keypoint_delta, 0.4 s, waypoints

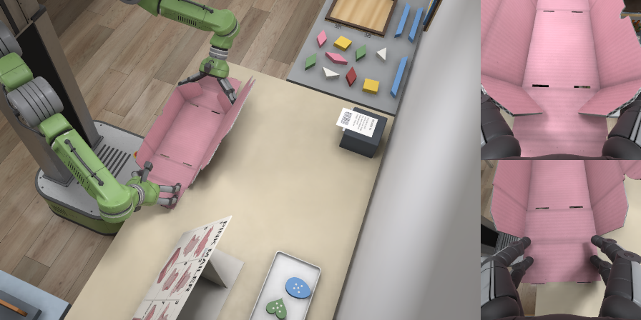R -212 1151 632, 26 75 61, 92 0 -39, 94, tips 18 -55 147, 18 55 146, -18 58 146, -18 -56 146. L -84 1143 943, -24 77 -59, -93 0 38, 126, tips 19 101 127, 18 -100 130, -18 -102 129, -18 102 129. Base. Camera 1179, 2 85 53, 100 -2 0

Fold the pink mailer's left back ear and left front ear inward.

R497513502494499503503501501t500500500i500500500m500498501r500508502 L499495493504511513504513514t500500500i500495496m500500500r500500500 B500500500
